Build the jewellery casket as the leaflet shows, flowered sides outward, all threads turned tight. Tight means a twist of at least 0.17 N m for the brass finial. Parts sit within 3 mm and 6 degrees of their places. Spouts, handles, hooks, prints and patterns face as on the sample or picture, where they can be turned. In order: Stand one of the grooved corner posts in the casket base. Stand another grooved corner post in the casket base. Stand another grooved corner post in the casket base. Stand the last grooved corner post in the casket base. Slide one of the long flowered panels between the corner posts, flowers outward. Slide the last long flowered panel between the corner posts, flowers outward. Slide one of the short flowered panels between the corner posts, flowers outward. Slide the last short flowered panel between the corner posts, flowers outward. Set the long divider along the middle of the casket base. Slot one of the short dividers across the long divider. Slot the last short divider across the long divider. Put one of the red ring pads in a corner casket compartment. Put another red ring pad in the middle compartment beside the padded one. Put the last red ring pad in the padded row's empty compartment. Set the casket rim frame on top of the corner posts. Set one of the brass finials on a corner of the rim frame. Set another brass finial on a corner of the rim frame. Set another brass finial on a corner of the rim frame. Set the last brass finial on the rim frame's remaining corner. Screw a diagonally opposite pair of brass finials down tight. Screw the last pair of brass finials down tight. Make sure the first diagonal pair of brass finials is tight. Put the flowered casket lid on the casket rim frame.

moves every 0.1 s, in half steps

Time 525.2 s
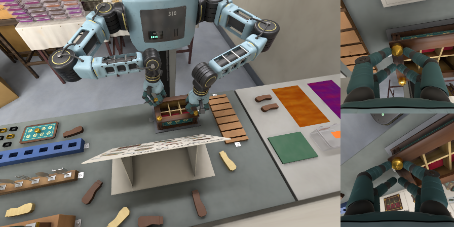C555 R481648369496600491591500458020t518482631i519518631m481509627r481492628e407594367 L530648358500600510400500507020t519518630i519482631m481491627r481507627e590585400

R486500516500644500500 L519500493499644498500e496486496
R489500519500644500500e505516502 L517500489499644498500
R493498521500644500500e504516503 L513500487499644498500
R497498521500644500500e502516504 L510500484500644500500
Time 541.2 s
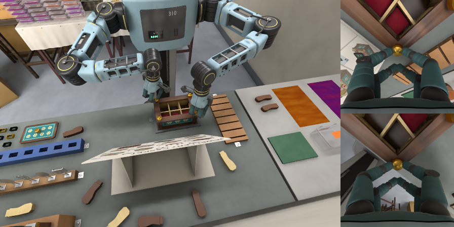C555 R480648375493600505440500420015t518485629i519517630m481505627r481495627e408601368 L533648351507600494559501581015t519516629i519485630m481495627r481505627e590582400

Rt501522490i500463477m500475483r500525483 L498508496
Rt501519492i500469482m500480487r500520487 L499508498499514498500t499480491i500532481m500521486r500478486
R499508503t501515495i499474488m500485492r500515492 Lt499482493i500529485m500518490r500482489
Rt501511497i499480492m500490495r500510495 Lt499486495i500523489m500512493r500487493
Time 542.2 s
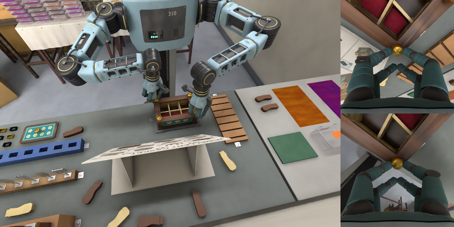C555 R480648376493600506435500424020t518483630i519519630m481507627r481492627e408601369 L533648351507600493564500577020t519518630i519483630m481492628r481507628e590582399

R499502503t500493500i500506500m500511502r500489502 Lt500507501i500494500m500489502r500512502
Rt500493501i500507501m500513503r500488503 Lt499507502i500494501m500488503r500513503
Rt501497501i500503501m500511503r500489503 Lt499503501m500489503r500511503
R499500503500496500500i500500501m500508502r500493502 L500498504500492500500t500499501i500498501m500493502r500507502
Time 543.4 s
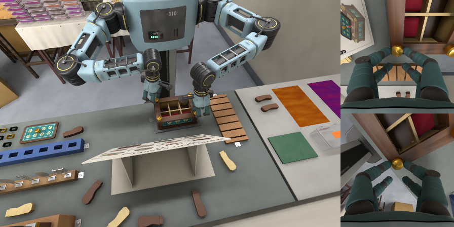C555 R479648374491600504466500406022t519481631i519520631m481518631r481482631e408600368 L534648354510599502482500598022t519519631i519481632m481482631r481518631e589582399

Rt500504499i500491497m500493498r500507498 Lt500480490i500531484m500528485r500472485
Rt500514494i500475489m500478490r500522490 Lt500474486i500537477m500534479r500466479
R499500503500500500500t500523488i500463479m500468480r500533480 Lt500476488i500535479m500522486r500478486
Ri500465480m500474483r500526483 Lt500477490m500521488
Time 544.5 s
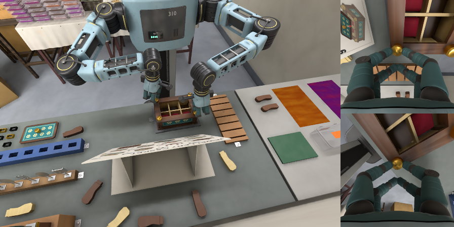C555 R479648374491600503466500406016t519484630i519517631m481505627r481495627e408600368 L534648354510600502482500598016t519516630i519484630m481495626r481506627e589582399

Ri500474488m500487493r500513493 Lt500483493i500528486m500514492r500485491
Rt500514495i500475489m500488494r500512494 Lr500485492
Rt500516493i500471485m500484491r500516491 Lt500480491i500531483m500518489r500482489
R499506503501502502500t500523488i500461476m500475483r500525483 L501506502500502500500t500476488i500537477m500523484r500476484
R499506503501506502500t500524488i500460475m500474482r500526482 L500506500500506500500t500475488i500538476m500524483r500475483
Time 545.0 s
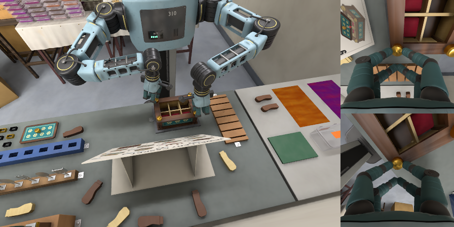C555 R479648374491600503465499406016t519485629i519517631m481505627r481495627e408600368 L534648354509600502483500599016t519516629i519484630m481495626r481505626e589582399

R500506504501516502500t500525488i500460474m500474481r500526481 L500506500500516500500
R502506504500528500500t500524488 L501506497499528498500
R503508505502540499500 L500506496499540498500
R504508507502550499500 L501506493499550498500
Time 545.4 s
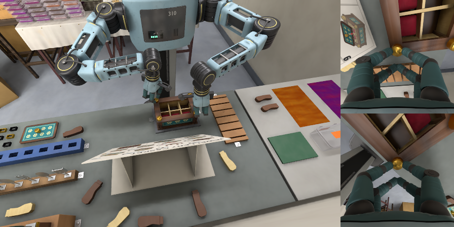C555 R479648375492600504450500413015t518485629i519517631m481505627r481495627e408601369 L534648354509600499499501600015t519516629i519484630m481495626r481505626e589582399

R504506507503556501500 L501506493502554499500
R503508510501554502500t501522489i500461476m500476483r500524483 L501508493501554497500
R500508509501540502500t501518493i500466482m500480488r500520488e503502501 L498508496501538497500
L501508497499522498500
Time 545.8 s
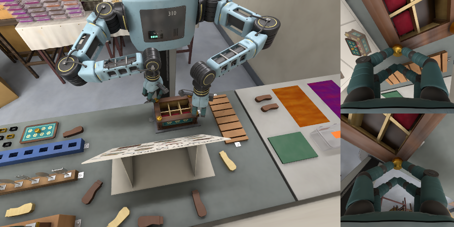C555 R480648376494600506429500430013t519486629i519516630m481505627r481495627e408602369 L534648353509600497526500597014t520515629i519485629m481495626r481505626e589582399

Rt500513495i500473486m500486492r500514492
Rt500509498i500478491m500491496r500509496
R497510504t500505500i500484494m500497499r500503499
Rt500500501i500491497m500503501r500497501
R497510504504498503500t500501500i500495498m500501500r500499500 L503508501501500497500t499487495i500519491m500513492r500487492
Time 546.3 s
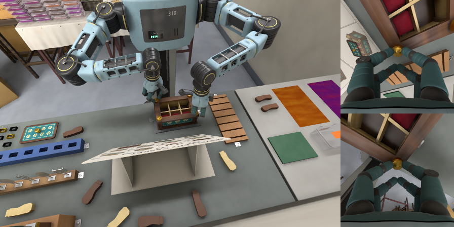C555 R480648376494600506427500431016t519484630i519516631m481507628r481493628e408602369 L534648352508600497528501596013t520515629i519486629m481495626r481505626e590582399

R496506504504496503500i500499500m500499499r500501499 L505506502501496497500t500499500i500499500m500499500r500499500
R496504504504494503500t500500499i500501500m500500499r500500499 L505504502501494497500t500502500i500497500m500498500r500502500
Rt500498499i500503500m500502500r500498500 Lt500504500i500496500m500496500r500504500
R497504504t500494500i500506500m500509501r500490501 L503502501t499506500i500495500m500491501r500510501
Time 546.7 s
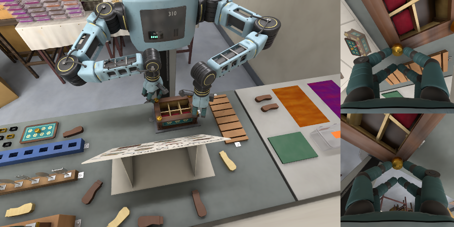C555 R480648376494600507429500429021t519482629i519519631m481509628r481492628e408602369 L534648352509600497525500597021t520519630i519482629m481491627r481508627e590582399

Rt500492501i500506500m500512502r500488502 Lt499507501i500493502m500488503r500512503
Rt500492502m500512503r500488503 Lt499506501m500489503r500512503
Rt500498501i500501500r500492502 Lt499501501i500497502m500491503r500509503
R497498499498474501500m500505502r500495502 L499498507500476500500
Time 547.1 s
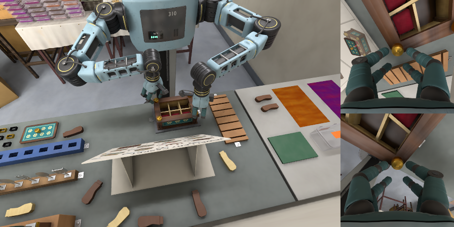C555 R480648376493599507430500429032t519475631i519524631m481521630r481479630e408602369 L534648352510599497524500597032t519525631i519476631m481479630r481521630e590582399

R494500492498426501500m500503501r500497501 L500500513500432500500
R493500490500410500500t500504500i500496500m500496500r500504500 L500500513500418500500t500495500i500506500m500503501r500496501
R495500494500434500500m500495500r500505500 L501500511500440500500
Rt500504500i500496500 L499500507500472500500t500495500i500506499m500505500r500495500
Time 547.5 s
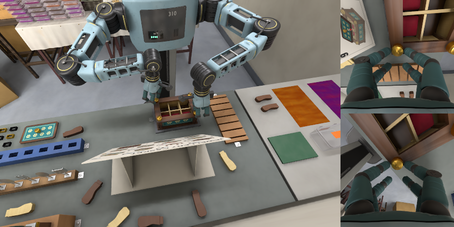C555 R479648374491600503465500406025t519479631i519521631m481519631r481482631e408601368 L534648354510599501486500599024t518520631i519481631m481481631r481519631e589582399

R500500500500490500500t500504500i500496500m500496500r500504500 Lt500495500i500505500m500505500r500496500
R501500502t500504500i500496500 L499500503t500495498i500509497m500508497r500491497
Rt500499500i500499500m500499500r500501500 Lt500485494i500525489m500523490r500477489
Rt500509497i500484494m500485494r500515494 Lt500477488i500537478m500532480r500467479
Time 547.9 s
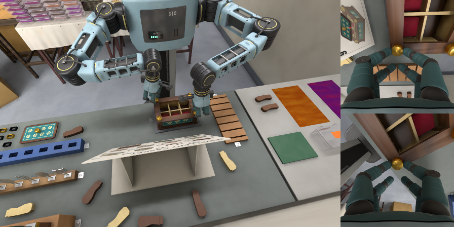C555 R479648374491600503467500406022t519481631i519519631m481516631r481484631e408600368 L534648354510599501484500599018t518517630i519483631m481494627r481506627e589583399

Rt500519492i500470485m500472485r500528485 Lt500480490i500533481m500524485r500476485
Rt500524488i500464479m500467479r500533479 Lt500480491i500531483m500518489r500482489
Rt500521490i500467482m500478486r500522486 Lt500482493i500530485m500517491r500483491
Rt500520491i500469483m500479487r500521487 Li500531484
Rt500518493i500470485m500481489r500519489
Rt500517493i500471486m500482490 Lt500483493i500529485m500516491r500484491
R501502502500502500500i500472486r500518490 Lt500484494i500527487m500515492r500485492
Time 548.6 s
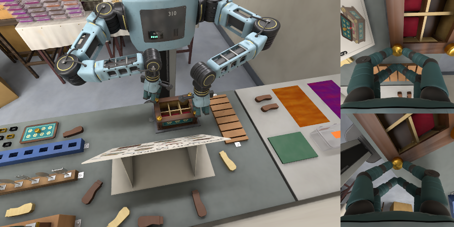C555 R479648374491600503467500406016t519484630i519517630m481505627r481495627e408600368 L534648354510600501484500599016t518516630i519484631m481494627r481505627e589583399

Rt500516494i500473487m500483491r500517491 L501502502i500526488m500514493r500487493
Rt500515494i500474488m500484492r500515492 L501504502500502500500t500485494i500525488m500513493
R499504503i500475489m500486492r500514492 Lt500486495i500525489m500512494r500488494
Rt500514495i500477490m500487493r500513493 Li500524489m500511494r500489494
